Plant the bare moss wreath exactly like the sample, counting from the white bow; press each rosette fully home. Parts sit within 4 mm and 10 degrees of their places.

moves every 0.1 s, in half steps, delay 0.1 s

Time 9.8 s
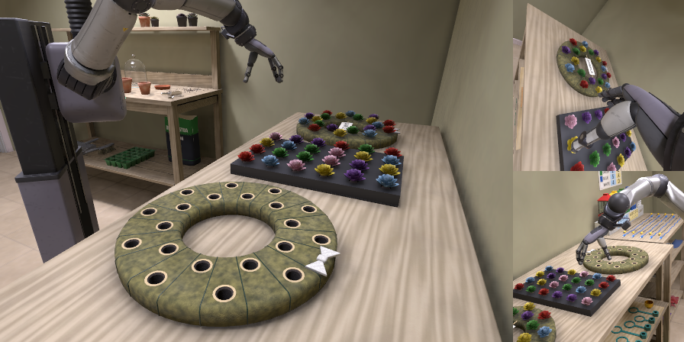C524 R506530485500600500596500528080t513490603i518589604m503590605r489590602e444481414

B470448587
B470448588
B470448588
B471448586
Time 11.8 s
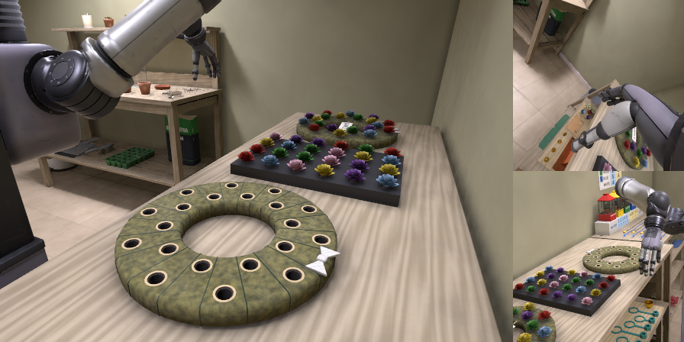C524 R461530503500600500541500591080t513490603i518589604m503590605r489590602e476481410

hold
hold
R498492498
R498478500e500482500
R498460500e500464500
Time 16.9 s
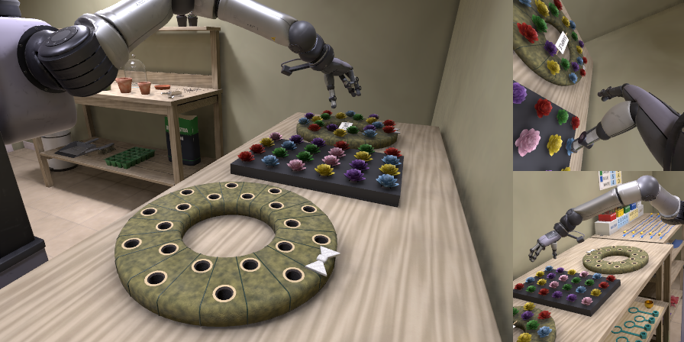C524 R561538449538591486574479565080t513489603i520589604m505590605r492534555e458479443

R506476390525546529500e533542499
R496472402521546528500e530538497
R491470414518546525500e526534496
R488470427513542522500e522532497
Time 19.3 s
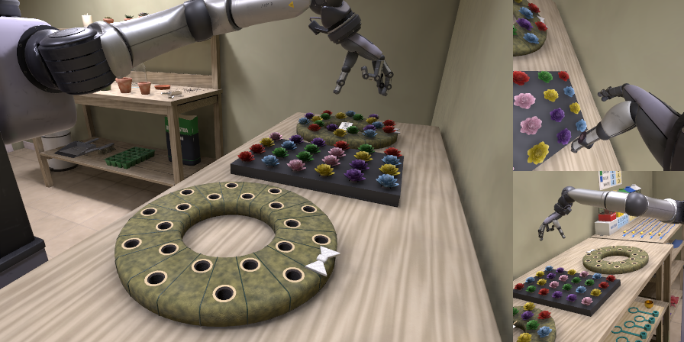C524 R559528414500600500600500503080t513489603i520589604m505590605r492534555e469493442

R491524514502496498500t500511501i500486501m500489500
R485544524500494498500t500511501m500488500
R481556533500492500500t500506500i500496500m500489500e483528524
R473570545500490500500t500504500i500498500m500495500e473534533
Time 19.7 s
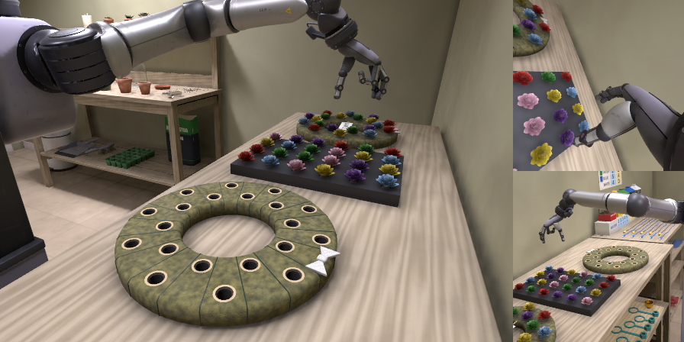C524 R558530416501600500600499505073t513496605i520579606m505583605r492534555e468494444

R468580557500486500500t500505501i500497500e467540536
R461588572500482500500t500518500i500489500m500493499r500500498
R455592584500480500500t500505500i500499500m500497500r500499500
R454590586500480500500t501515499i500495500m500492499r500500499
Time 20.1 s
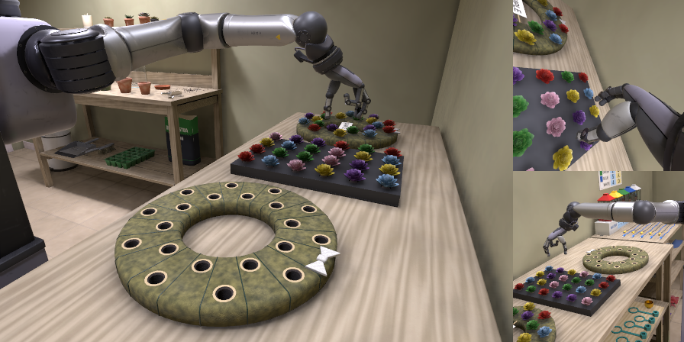C524 R553545425501600500599499513055t513506605i520573606m505575605r492534555e462500450

R455584582500480500500t500492500i500505500m500503501r500500501e458540530
R461568572500482500500e461538525
R465552563500484500500
R472530549500488500500t500496499
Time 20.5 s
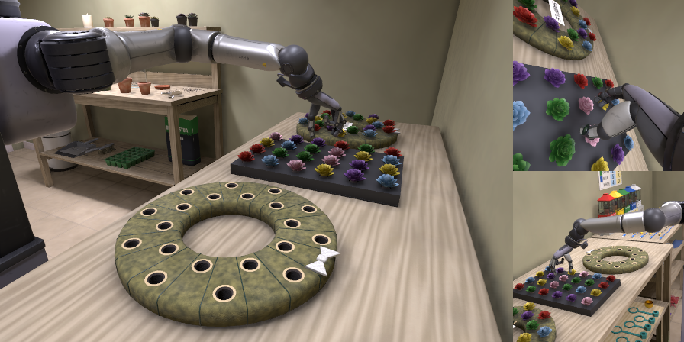C524 R546560440500600500597500524053t513508605i520573606m505573606r492534555e454507456

R478518538500490500500
R487508523
R492506510
R497504503m500500499
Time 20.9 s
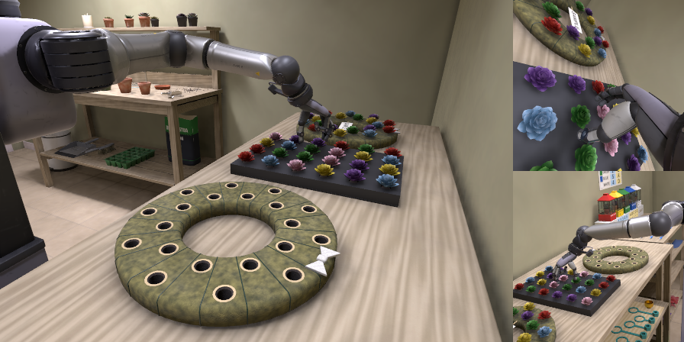C524 R542564447500600500595500531058t513504604i520575606m505575606r492534555e450509458

hold
hold
hold
R498520500t500506500i500497499m500495500
R500540502
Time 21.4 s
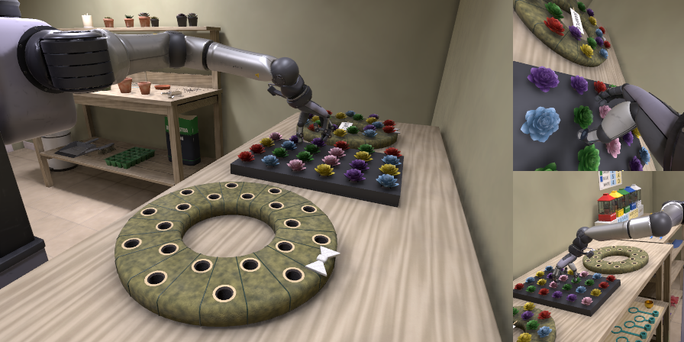C524 R542565448500600500595500531058t513504604i520575606m505575605r492534555e450509458

R500540502t500506500i500496500m500495500
R500524500t500505500i500494500m500495500
Rt500505500m500495500
Rt499500500i500495500m500495500
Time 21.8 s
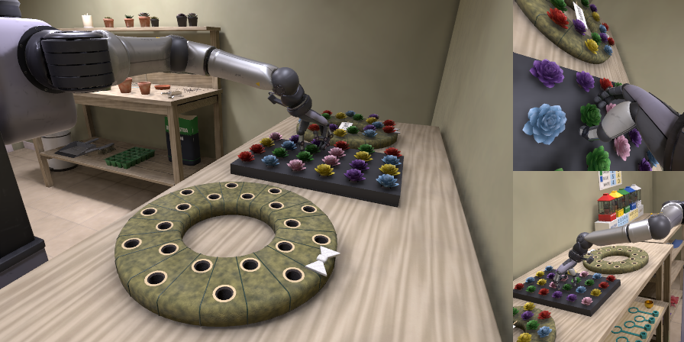C524 R542571448500600500595500531047t513510604i520570605m505569605r492534555e451512458

Rt500499500i500495500m500500501
Rt500503500i500499500m500499500
Rt501509499i500498500m500498499r500500498
R498494500m500497499
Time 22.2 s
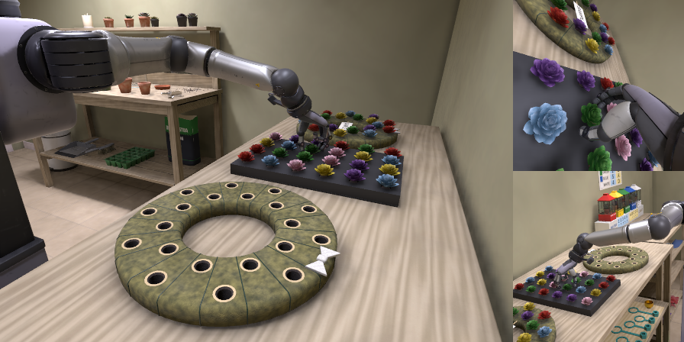C524 R542571448500600500595500531044t513509604i520566605m505567606r492534555e451512458

R498480500i500497500m500496500r500500497e500496500
R498462500t500507500i500496500m500496500e498486500
R497440495r500500498e494474501
R492422483502502500500m500496499r500500498e496460499
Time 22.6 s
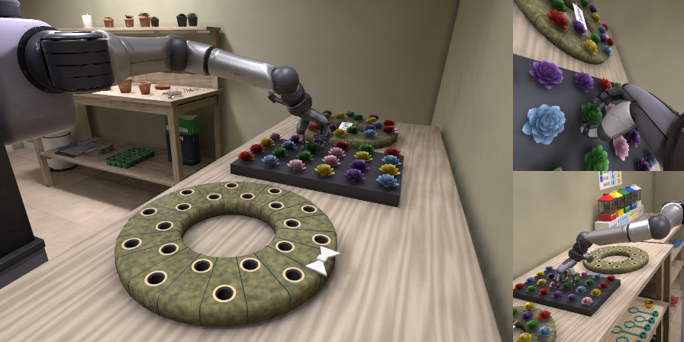C524 R542569448500600500595500531041t513512604i520566605m505566606r492534552e450511458

R484412456500504500500e492456500
R477416423500508500500r500500498e495456497
R467436389500512500500e505460493
R459462364500514500500e514466489
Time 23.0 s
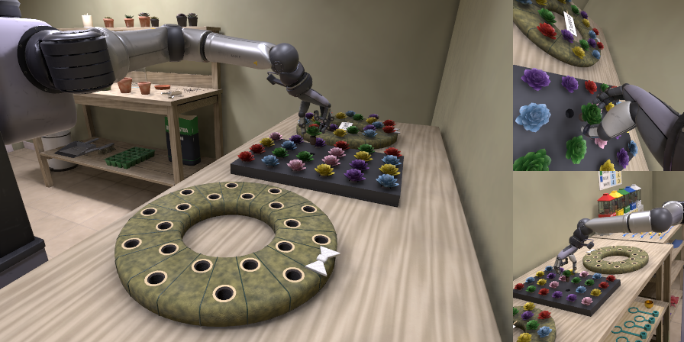C524 R541557444501600500596499529040t513513605i520565605m505565605r492534551e449504458

R453482349500516500500t500507499i499495499m500495499r500501499e525474484
R448492344500516500500e538480477
R446496344500516500500e549484471
R442498345500516500500e558488464
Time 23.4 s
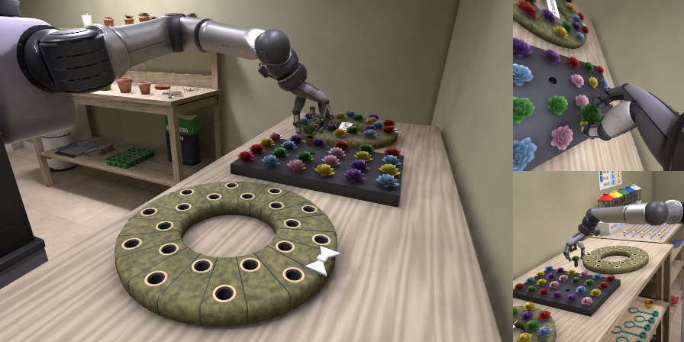C524 R534551417501600501598499520038t513513604i520564605m505564605r492535549e453499455

R439500348500516500500e566486454
R435500349498516500500e571484443
R432498351498516500500e575486434
R428498352498516502500e578488427
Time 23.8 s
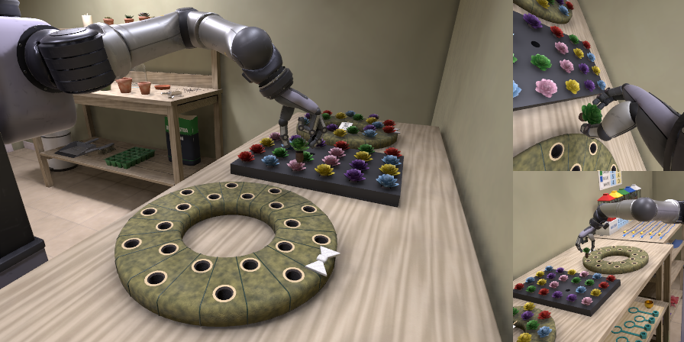C524 R525551394501600501599499512037t513514604i519564605m505564605r492535549e463496448

R422498356500516502500e581492414
R417500359500516500500e579494398
R411502362500516500500e576498384
R406508365498516500500e570504375
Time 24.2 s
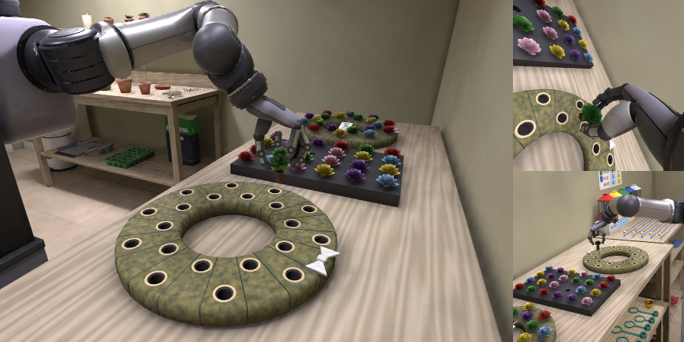C524 R511551366501600501600499501037t513514604i519564605m505564605r492535549e477495434

R406514374498514500500e561508371
R409520385500514500500e550516368
R417518404500512500500
R429514420500512500500t501508499r500501499
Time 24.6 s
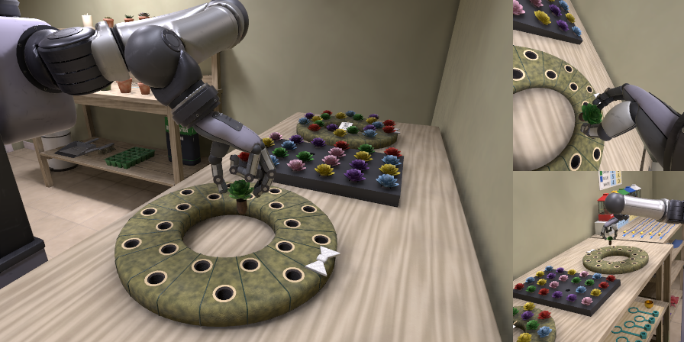C524 R495553343501600500600499493036t513514604i519563605m505563605r492535549e488495412

R444508441
R460504460498506500500
R477504479
R490506492
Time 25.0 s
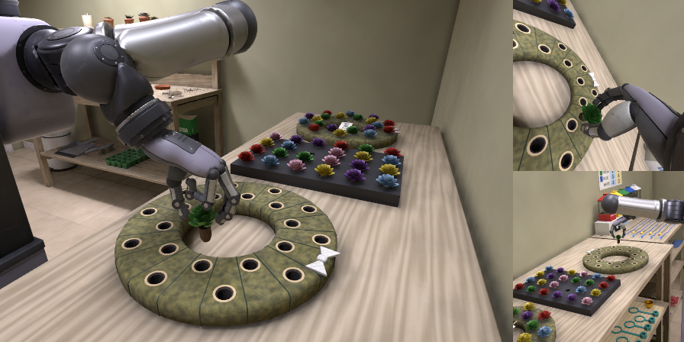C524 R486555332501600501599499488036t513515604i519563605m505564605r491536548e492499396

hold
hold
R498500500
hold
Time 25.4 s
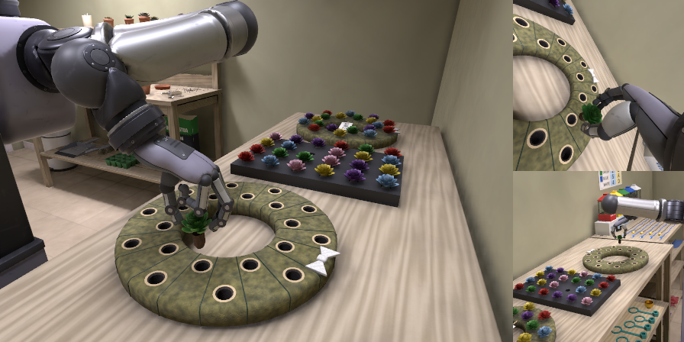C524 R484556330501600500599499487036t513515604i519563605m506563605r492536548e492499395

hold
hold
hold
R499498504
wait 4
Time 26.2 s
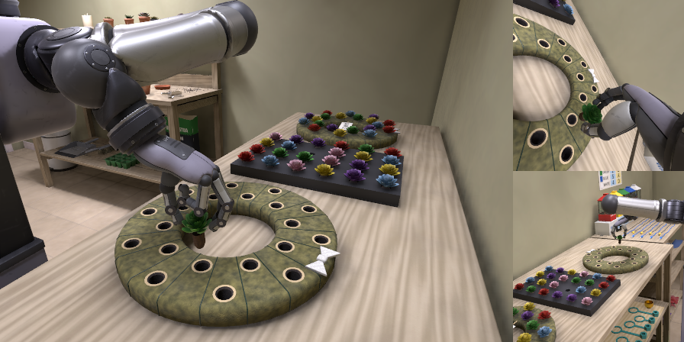C524 R484556330501600500599499487035t513515604i519563605m506563605r492536548e492499395

R502518502
R505536503
R505552503
R502552502
R498546502
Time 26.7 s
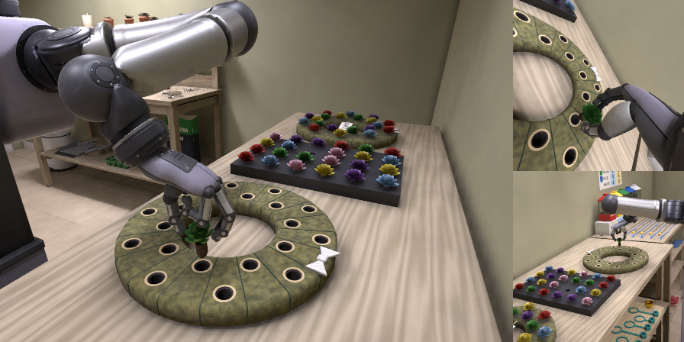C524 R485561330501600500599499486035t513515604i519563605m506563605r492536548e492499394

R498538502
R498528502
R500520502
R498510500t499506499i500496500
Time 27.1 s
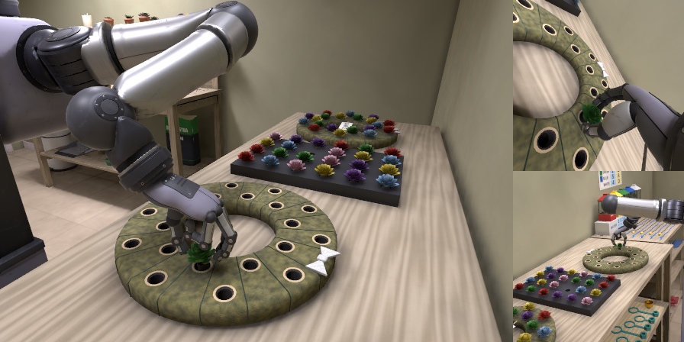C524 R485569330501600500599499487035t513515604i519563605m506563605r492536548e492500392

hold
hold
hold
Rt500504500i500498500m500498500
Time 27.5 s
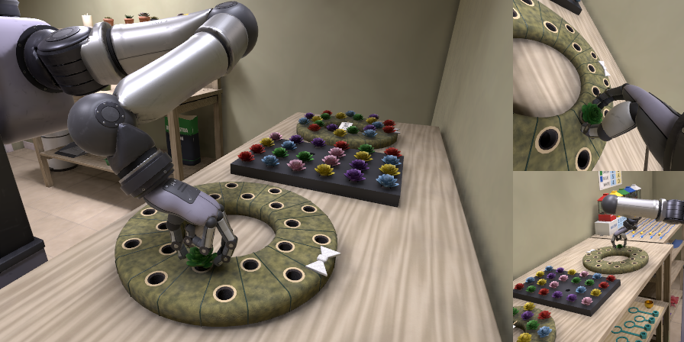C524 R485570330501600500599499487038t513514604i520564605m505564605r492536548e492500391

R498500502t500501500i500499500m500499500
R498498502t500499500i500501500m500501500
R498496502t500499500i500502500m500502500
R498494500t501498500i499503500m500503500
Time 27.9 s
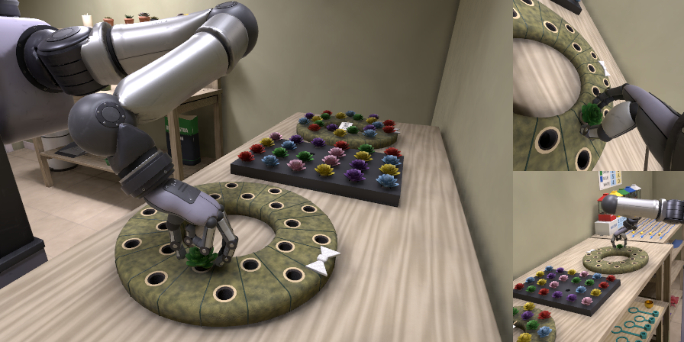C524 R485570330501600500599499487042t512511604i520566606m505566606r492536548e492500391

R498490500t501494500i499507500m500507500r500499502
R498482502t500492500i500508500m500508500r500499504
R498468502t500494500r500498505
R501448506r500499505
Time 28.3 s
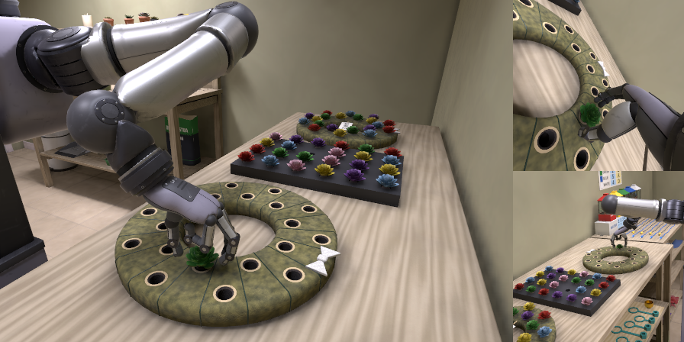C524 R485568330501600500599499486054t513506604i519573606m505573606r492535550e492500392

R507430511
R522414526500498500500r500500502
R539408547500494500500
R563422578500490500500t500501500r500500501
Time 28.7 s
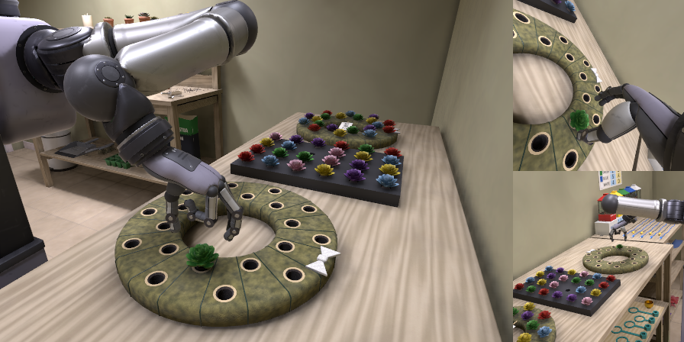C524 R486558331501600500599499487060t513503604i520575606m505575606r492534555e491498397

R581444605500488500500
R592470627500486500500e449490647
R594486637502486500500e438498643
R590494644502484500500e428508635
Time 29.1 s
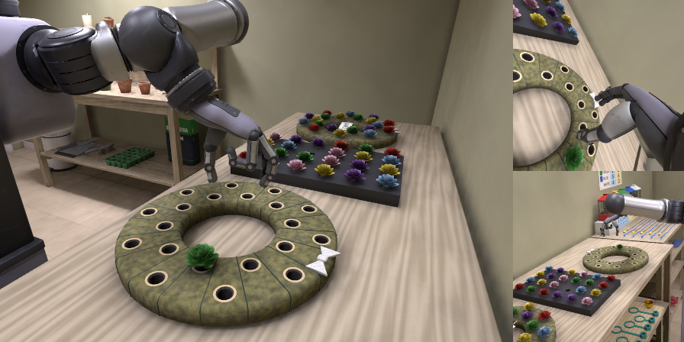C524 R499547347500600500600500493059t513504604i520575606m505575606r492534555e486495418

R584498647502484500500e421510620
R579498650500484500500e416514607
R573498652500484498500e413518596
R566498655500484498500e412516581
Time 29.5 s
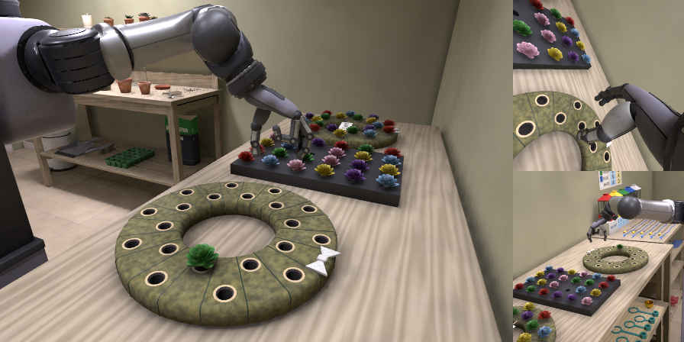C524 R514547372500600500600500502059t513504604i520575606m505575606r492534555e473497440

R560502657500484498500e415520568
R555518654500486500500e424526556
R548540649502486500500e434534546
R542564640502488500500e448544534
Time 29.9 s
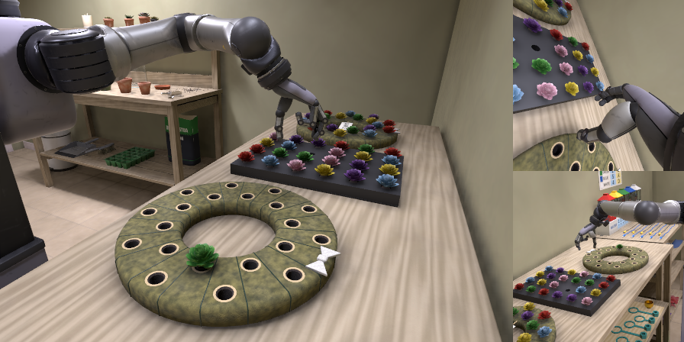C524 R525548399500600500599500511059t513504604i520575606m505575606r492534555e458500452

R535576627502488500500e459546526
R529570610500490498500e466546520
R524554595500490498500e478534511
R517534574e483524508
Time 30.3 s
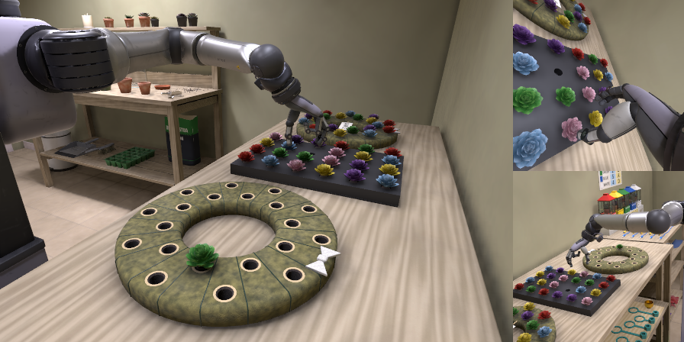C524 R532558419500600500598500518059t513504604i520575606m505576606r492534555e450508458

R510518555502494500500
R505508532
R501506514
R498504502
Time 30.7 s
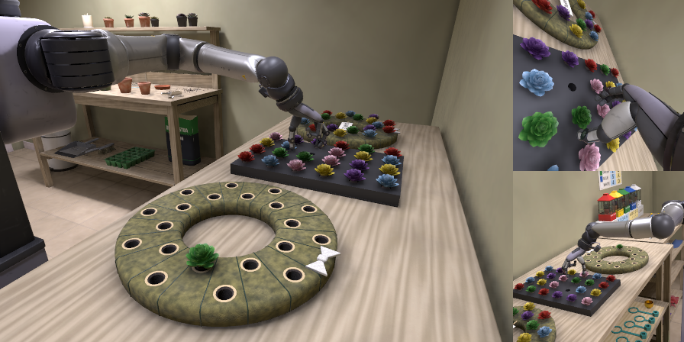C524 R535564433500600500598500522059t513504604i520575606m505576606r492534555e448511459

R498502498
hold
hold
hold
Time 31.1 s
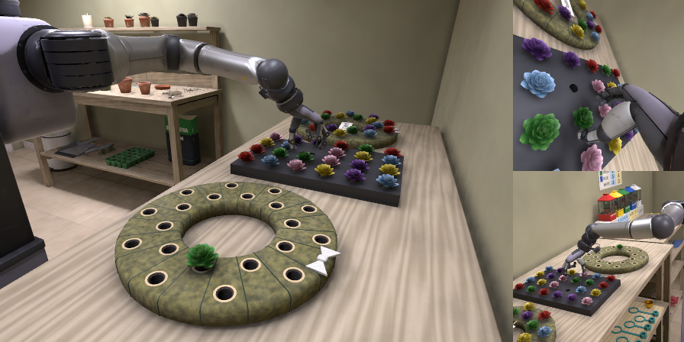C524 R535565433500600501598500522059t513504604i520575606m505576606r492534555e448511459

hold
hold
R498498498
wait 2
R497520497t500506500i500496500m500495500
R497538497
R498538498m500495500
R500522500t500505500i500496500m500495500
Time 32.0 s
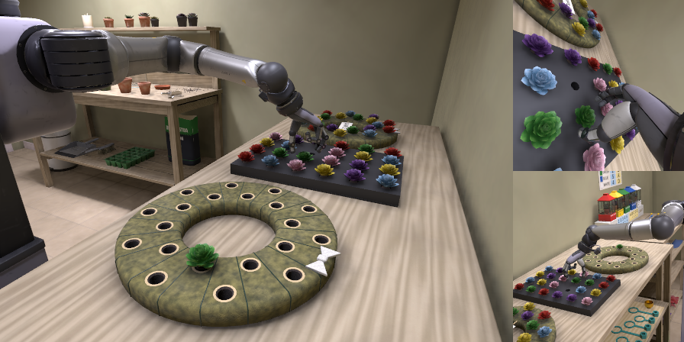C524 R535567432500600500598500522054t513506604i520574606m505573606r492534555e448513459

Rt500505500i500496500m500495500
R498500498t499500500i500496500m500494500
Rt500499500i500496500m500494500
Ri500495500m500499500
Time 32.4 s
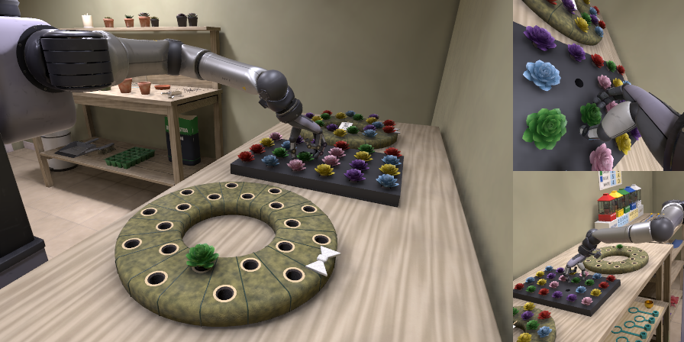C524 R535571432500600501597500522045t513510604i520568606m505567606r492534555e448514458

Ri500495500
R496496499i500494500
R498482498t500505500i500498500m500497499
R498462498t500509499i499497499m500495498r500500498
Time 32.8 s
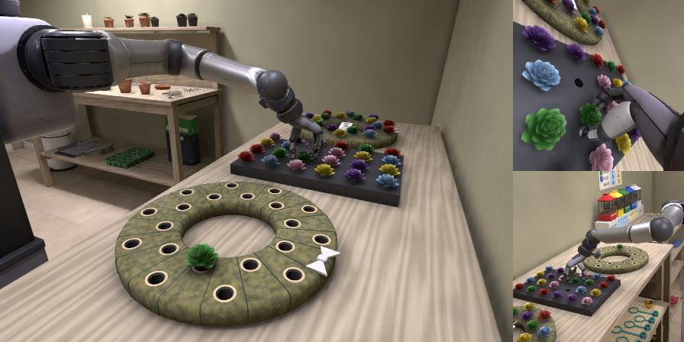C524 R535571432500600501598499522044t513508604i520564606m505565606r492534555e448514458

R497438495m500495499e496470501
R491420486t501509499i499496499r500500497e494466501
R480412455m500496500
R468414423r500500498
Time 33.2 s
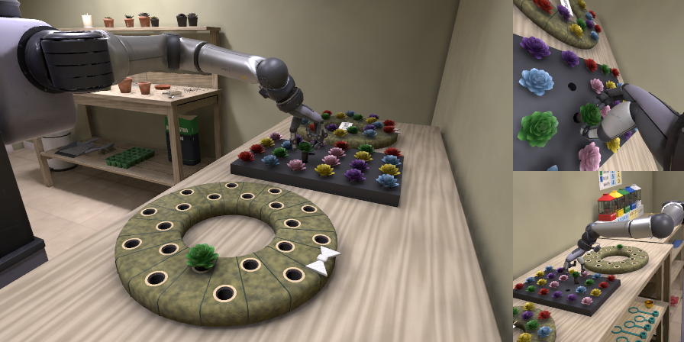C524 R535565432500600500598499522041t513510604i520564605m505564605r492534554e448510459

R456438387t500504500i500497500r500500498e529460483
R448464362m500497499r500500498e546468475
R443486349r500501498e565478463
R441498347t500507500i500497500m500496499e579482451
